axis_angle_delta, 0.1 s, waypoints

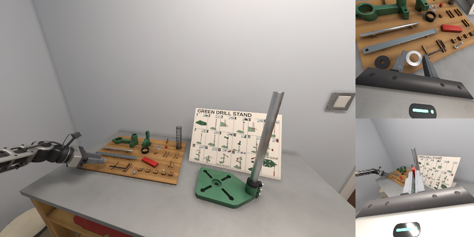R 411 -276 369, 60 80 -3, 80 -60 0, 5. L 423 575 58, 73 -30 -61, -39 -92 -1, 42. Base. Head 22 20. Camera 126 36 446, 87 36 -34, 38 -92 0

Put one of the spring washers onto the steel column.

right position: 0.0 0.0 0.0; rotation: -0.78 0.62 0.00 0.7; gripper: 0.0
left position: 0.0 -4.2 2.8; rotation: 0.14 0.33 -0.94 8.0; gripper: 3.2
base: 0.0 0.0 0.0
head: -0.3 0.0
